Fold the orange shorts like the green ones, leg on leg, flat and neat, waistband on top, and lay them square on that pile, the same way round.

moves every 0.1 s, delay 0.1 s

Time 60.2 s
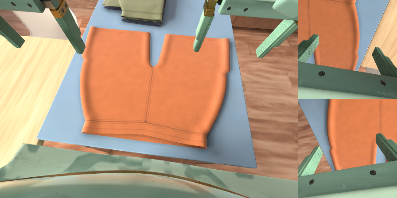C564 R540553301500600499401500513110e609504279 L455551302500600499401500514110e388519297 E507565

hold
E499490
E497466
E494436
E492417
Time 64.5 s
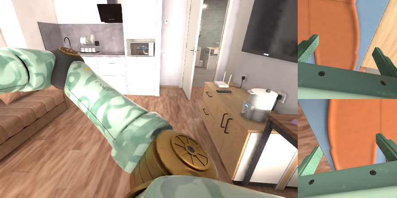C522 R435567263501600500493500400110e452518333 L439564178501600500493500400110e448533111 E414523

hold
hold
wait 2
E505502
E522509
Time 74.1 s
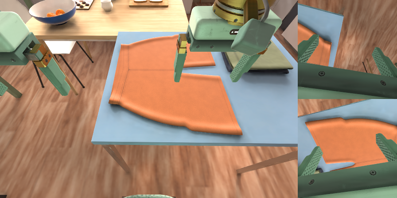C554 R531555303499600499400499500110e602507290 L447553293499600499400499501110e380522279 E500555

B498488500
hold
hold
hold
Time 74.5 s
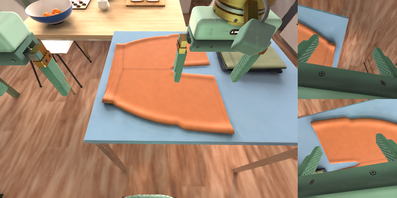C554 R532555303500600499400500500110e603507290 L447553293500600499400500501110e381522279 E500555

hold
hold
hold
R502503499500503500460 L501503502500497500460
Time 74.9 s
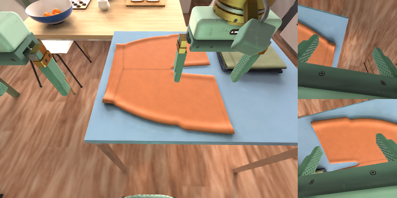C554 R531555303500600499400500500110e602507290 L447553293500600499400500501110e381522279 E500555

R505507499500507500460 L502507505500493500460
R508510499500509500460 L503510507500491500460
R508511499500510500476 L503511508500490500473
R508511499500511500500 L504512509501490500500
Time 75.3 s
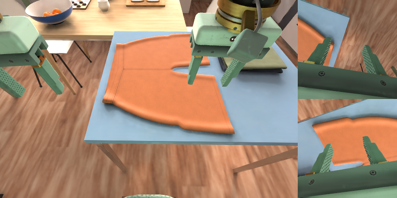C555 R534559302500600499401500512047e605509289 L448557296500600499401500489047e382524281 E500555

R509512499500512500500 L504514510501489500500
R510514499501513500500 L505514511500487499500
R511515498501513500500 L505515511500486499500
R511515498500514501500 L505516512501486500500
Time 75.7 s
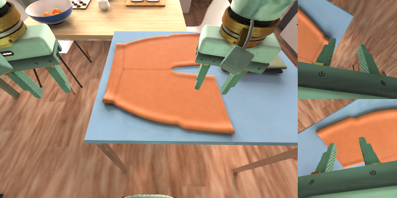C555 R538565302500600500405500530047e609514288 L450563300500600499404500472047e383528283 E500555

R512515499500514501500 L504516512501486500500
R512516499500515500500 L505517513500485500500
R512517498500516500500 L505518513500485500500
R513517499500516500500 L505518514501484500500
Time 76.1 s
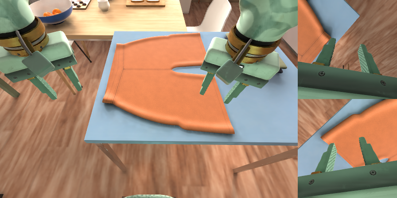C555 R543572302499600500414499550047e614519285 L452571306500600499412500452047e385533286 E500555

R513517499501516500500 L505518514501484499500
R513518498501517500500 L506518514501484499500
R513518498500517500500 L505519514501483500500
R513518498500517500500 L505519514501483500500
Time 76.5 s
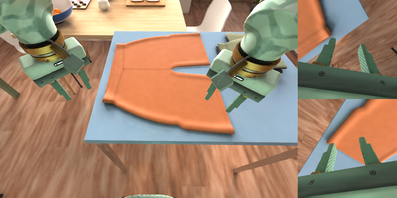C554 R549580301499600501428499570047e619524282 L455578312500600500426501432047e388538288 E500555

R513518499501517500500 L506519514500484500500
R513518499501517500500 L505518514501484499500
R513518499500516500500 L505518514501484499500e509517505
R513518498500516500500 L505518513501484500500
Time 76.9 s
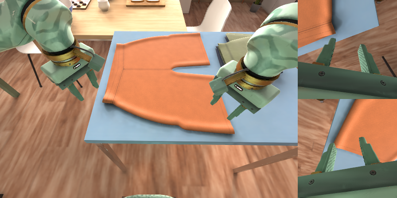C554 R554587301499600501447498585047e623529278 L457586318501600501444501417047e391544290 E500555

R513517498500516500500 L505518513500484500500
R513516499501515500500 L505518513501484500500
R512516499501515500500 L505517513501485500500
R511516498500514500500 L505516512501486500500
